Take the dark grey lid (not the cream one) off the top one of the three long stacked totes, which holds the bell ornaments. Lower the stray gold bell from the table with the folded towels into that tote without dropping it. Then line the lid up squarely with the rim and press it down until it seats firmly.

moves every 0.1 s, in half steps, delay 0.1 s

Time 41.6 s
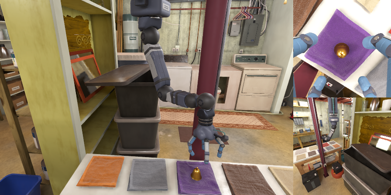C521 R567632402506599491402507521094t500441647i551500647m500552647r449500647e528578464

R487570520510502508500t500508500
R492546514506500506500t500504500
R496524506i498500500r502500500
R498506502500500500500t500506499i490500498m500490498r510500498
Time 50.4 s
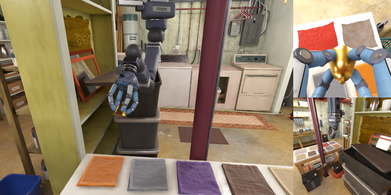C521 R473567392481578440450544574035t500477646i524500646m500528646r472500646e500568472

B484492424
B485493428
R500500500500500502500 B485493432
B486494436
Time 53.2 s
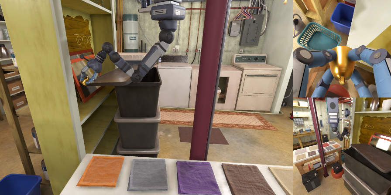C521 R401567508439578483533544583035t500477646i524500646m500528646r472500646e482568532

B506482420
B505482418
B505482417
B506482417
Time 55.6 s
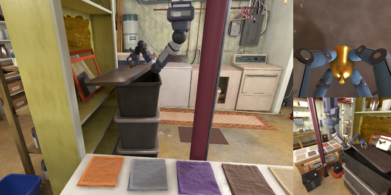C521 R460567665455578544589544513035t500476647i524500646m500528646r472500646e521568606

hold
R500492500e500492500
R500476500e500476500
R500464500e500464500
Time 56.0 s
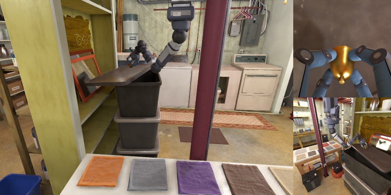C521 R460566665455578544589544513035t500476647i524500646m500528646r472500646e521567607

R500462500e500460500
R500468500t499515493i478499489e502468500
R500484500e500482500
hold
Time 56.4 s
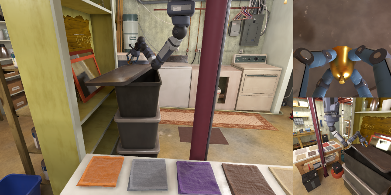C521 R460558665455578544589544513035t500476647i524500646m500528646r472500646e521559607

hold
hold
hold
R514498488498502502500
R529500473496506502500
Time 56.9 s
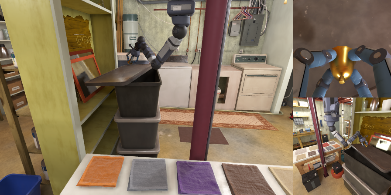C521 R460558665455578544589544513035t500476647i524500646m500528646r472500646e521559606

R549508465496508502500
R563516462498508504500
R571526464500508506500t499515493r524500489
R571530468502510506500t499515493i479500489
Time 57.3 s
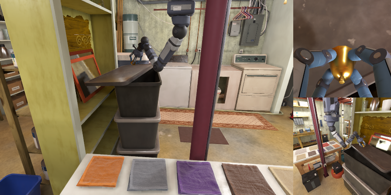C521 R470560658455577545588547508035t500476647i524500646m500528646r472500646e527565602

R571536470502510504500t499515493
R567540470500510504500t499515493
R563542470498510502500t499515493
R559546466498510502500t499515493
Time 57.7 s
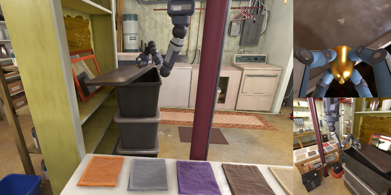C521 R485568651455575549586550502035t500476647i524500646m499528646r472499646e541574590

R553554465494512502500t499515493
R545562465488514500500t499515493m500477489
R533566467484514498500t499515493
R523572467482512496500t499515493
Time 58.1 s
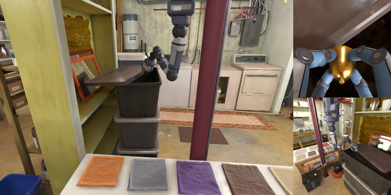C521 R497579644459577549585551491035t500476647i524500646m499528646r472499646e554578577

R515576472478512495500t499515493
R509578474476512493500t499515493
R503578478476512491500t499515493
R499580480476512489500t499515493
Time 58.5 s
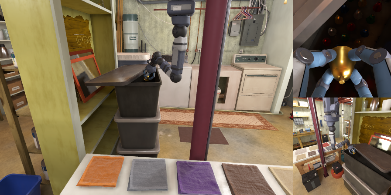C521 R501596637466585539586545476035t500476647i524500646m500528646r472499646e560579570

R498580486476510487500t499515493
R500580490476508485500t499516493
R498582496475504481500t499516493
R498582504475500479500t499516493i479499490
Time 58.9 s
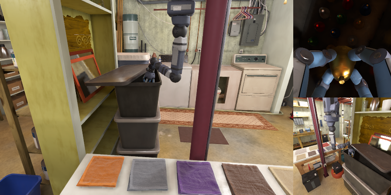C521 R502614633478594525587531461035t500476647i524500646m500528646r472499646e558579572

R498578518479494479500t499515493
R501578526481488480500t499515493r524501488
R501576534486482484500t499516493
R499574538492476488500t499516493
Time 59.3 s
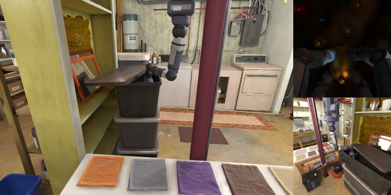C521 R502633636493599508592510462035t500476647i524500646m500528646r472500646e550577581

R493574534496470492500t499516493
R485576522498468496500t499516493
R476576505500468500500t499516493
R468574485502472502500t499516493
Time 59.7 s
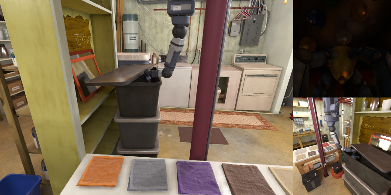C521 R500650643498600502598502482035t500476647i524500646m500528646r473500646e543574591

R465566469502476502500t499516493
R465556459502480500500t499516493
R471542463502486500500t499516493i479500490
R479528471500492502500t499516493
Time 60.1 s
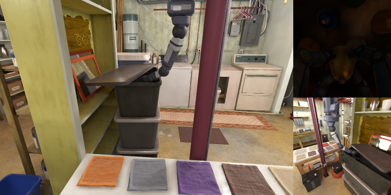C521 R493664637498600503600502501035t500476647i524500646m500528646r473500646e536571593

R490514484t499516493r524500489
R498504496500500500500t499516493
Rt499516493
Rt499516493
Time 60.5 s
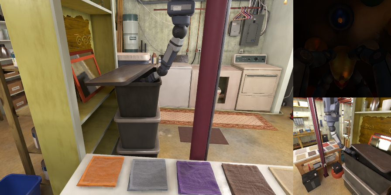C521 R490668634497600503600503504035t500477647i524500646m500528646r473500646e534571593

R500502500t499516493
R498510502498500498500t499516493
R496518502t499516493
R494522504496500498500t499516493
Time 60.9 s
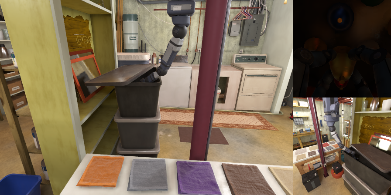C521 R490669634498600502600502504035t500477647i524500646m500528646r473500646e532570595

R498522500496500496500t499516493
Rt499516493
Rt499516492
Rt499516492
